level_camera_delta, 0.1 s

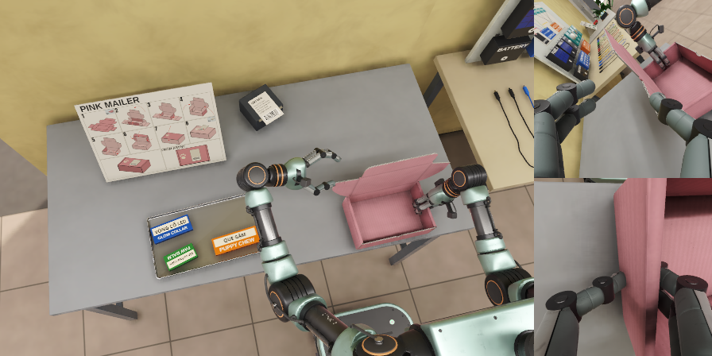R 529 1355 444, -23 97 -8, -95 -25 -21, 2, tips 0 -4 139, 12 16 145, -12 16 146. L 186 1091 465, 93 30 21, -6 68 -73, 58, tips 0 38 146, 12 -37 147, -12 -38 147. Base. Camera 2185, 1 93 38, 100 -1 0

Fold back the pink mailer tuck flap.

R500510500499500499498t500512494i500482493m500479491 L552518514500500500499t500500500i500500500m500500500 B500500500
